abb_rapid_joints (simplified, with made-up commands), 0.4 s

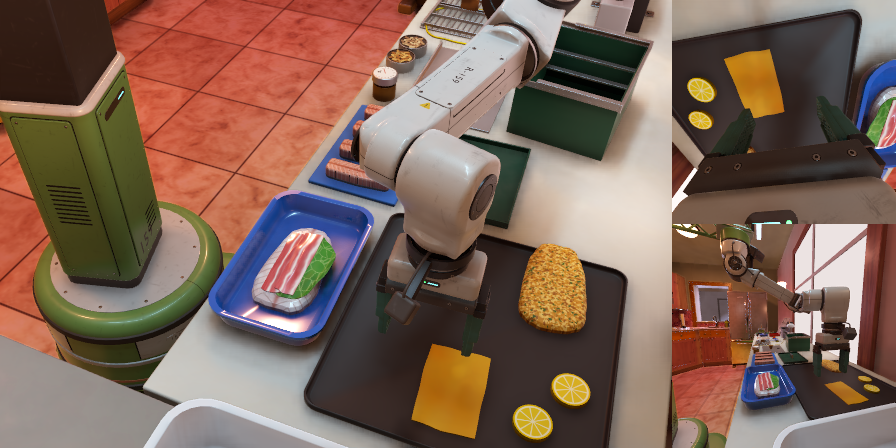R joints 15 63 100 104 119 87 -20, 541 -450 928, 0 0 -100, -98 21 1, 87. Torso joints 562. Base. Camera 497 -942 1559, -9 72 -69, 99 12 0
MoveAbsJ [15.3,62.6,100.4,103.7,118.7,87.5,-20.3], v10, fine, tool0;
g_MoveTo 87.0;
Set_torso [562.1];
Set_base [0.0,0.0,0.0];

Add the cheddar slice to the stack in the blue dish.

MoveAbsJ [18.8,62.9,99.1,92.7,117.7,82.9,-13.9], v150, fine, tool0;
Set_base [0.2,-0.1,0.0];
